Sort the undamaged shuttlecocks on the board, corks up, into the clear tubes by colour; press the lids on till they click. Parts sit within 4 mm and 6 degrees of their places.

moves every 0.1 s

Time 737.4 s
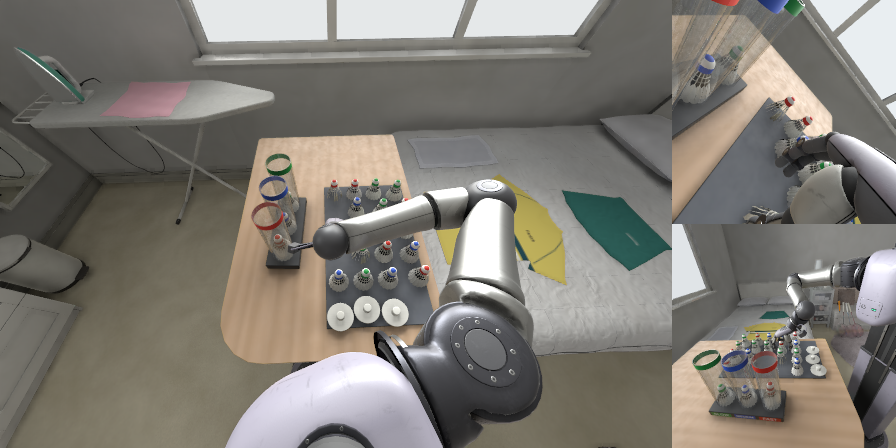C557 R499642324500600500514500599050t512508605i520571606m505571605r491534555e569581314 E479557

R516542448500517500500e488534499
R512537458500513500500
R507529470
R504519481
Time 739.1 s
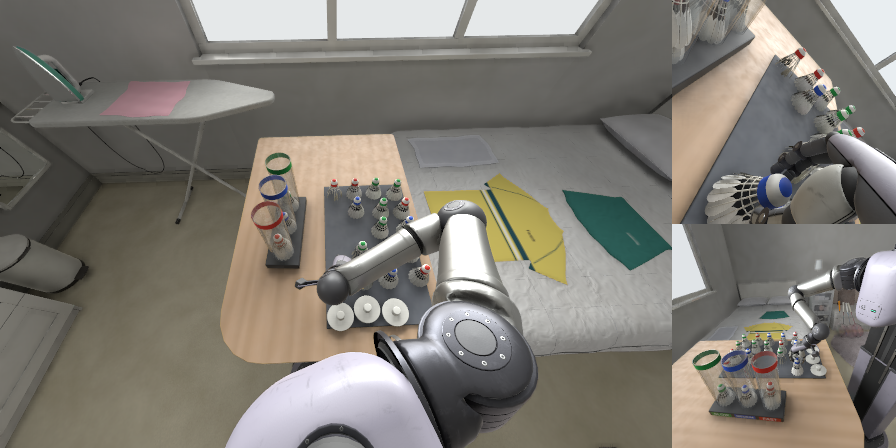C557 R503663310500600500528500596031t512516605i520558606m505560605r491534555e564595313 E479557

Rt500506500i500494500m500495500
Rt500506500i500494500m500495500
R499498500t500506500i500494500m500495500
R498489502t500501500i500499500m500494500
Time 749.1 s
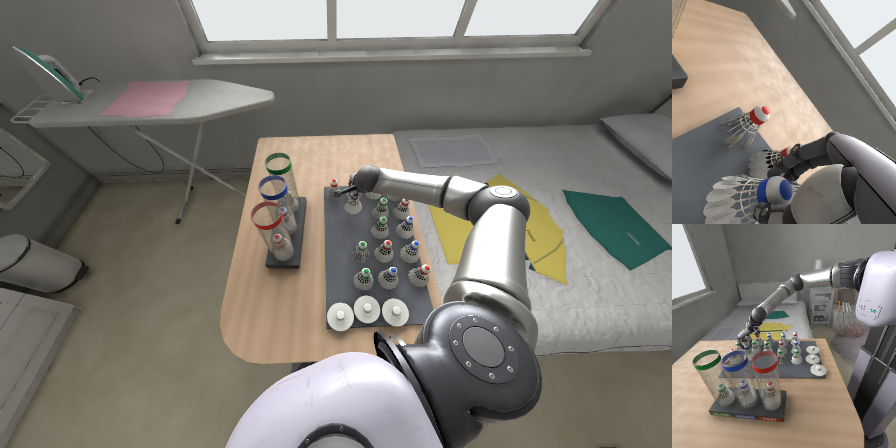C557 R516650379500600500487500599021t512520605i520553606m505554605r491534554e574582310 E479557

R469431488500487500500e503480501
R466431487500487500500e499480503
R463432486500487500500
R461434486500486499500
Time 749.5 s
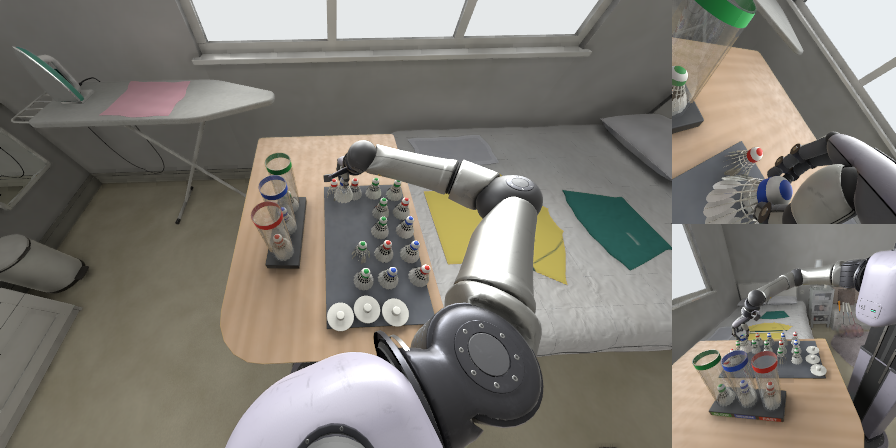C557 R505629376500600500474500596021t513520604i520553606m505555605r491534553e575576311 E479557

R458434485500486499500
R455436484500486500500
R453438483500486500500
R450442482500486500500e472480513
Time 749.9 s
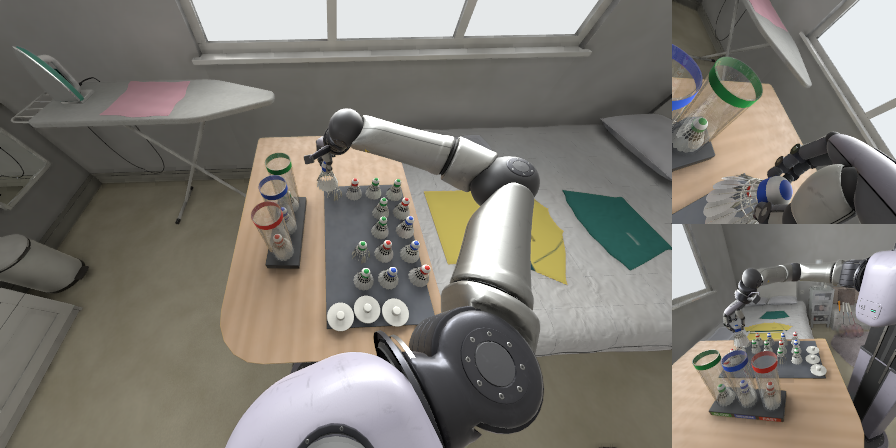C557 R492609371500600500459500591021t513520604i520553606m505555605r491534553e570569314 E479557

R446446480500487500500e467483514
R441453479500487500500
R437461478500487500500
R435475477500487500500
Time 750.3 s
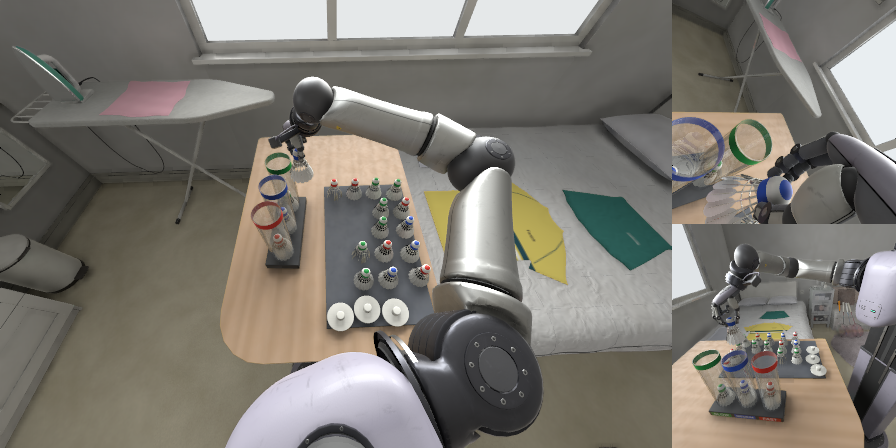C557 R474595365500600500447500585021t513520604i520553606m505555605r491534553e558563318 E479557

R437488477500489500500
R447500481500492500500
R461508485
R476510491
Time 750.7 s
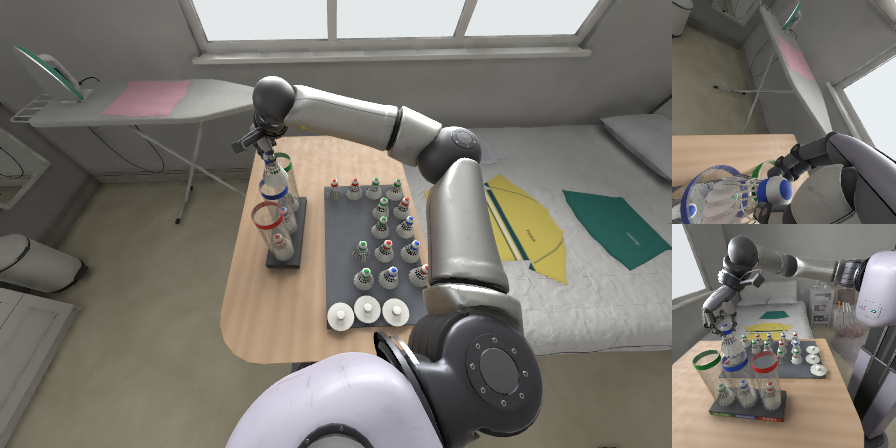C557 R458595359500600500440500580021t513520604i520553606m505555605r491534553e546560321 E479557

R488511495
hold
hold
R499501498
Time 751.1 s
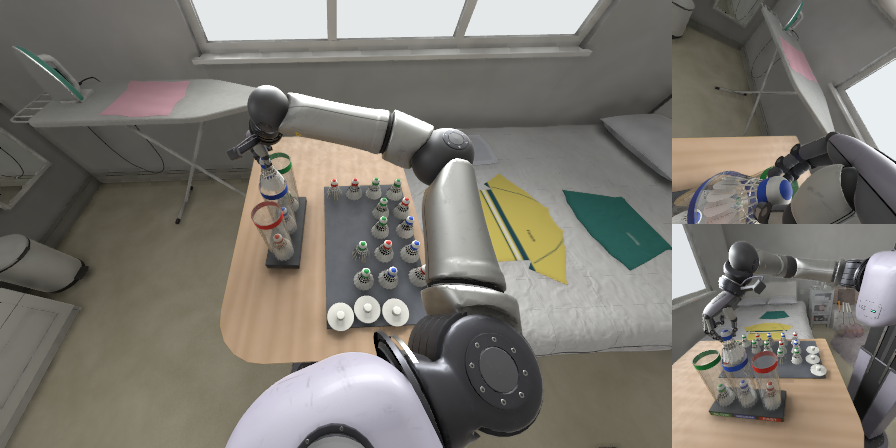C557 R456597359500600500439500580021t513520604i520553606m505555605r491534553e543561321 E479557

hold
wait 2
R499501499
R499503499
R499505499
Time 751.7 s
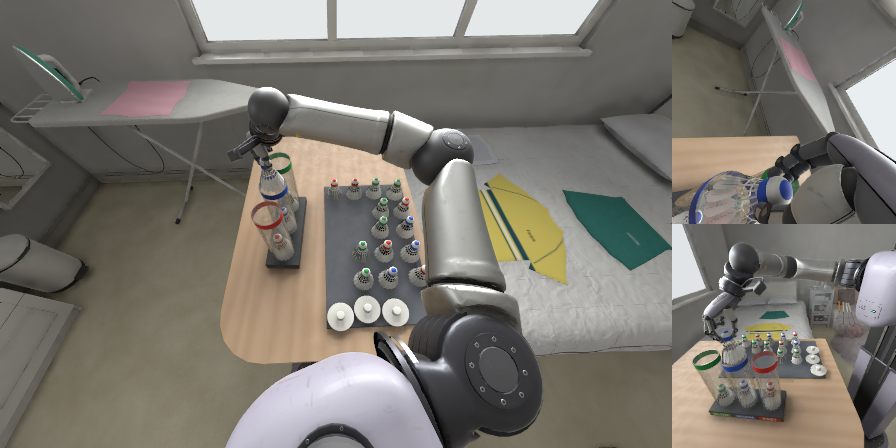C557 R456598359500600500439500580021t513520604i520553606m505555605r491534553e543561321 E479557

R499505499
R499506499
R499506499
R499510499
